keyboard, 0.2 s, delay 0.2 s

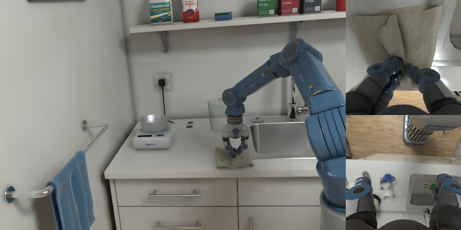R 787 236 1054, 0 100 0, -99 0 13, 115, tips 0 -72 116, 15 70 117, -15 70 117. L 199 568 1293, -1 100 0, 100 1 -8, 0, tips 0 11 116, 16 -10 119, -15 -10 119. Camera 1514, -2 30 95, 100 8 0

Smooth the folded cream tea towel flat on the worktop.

L> d11 r5 s1 z31
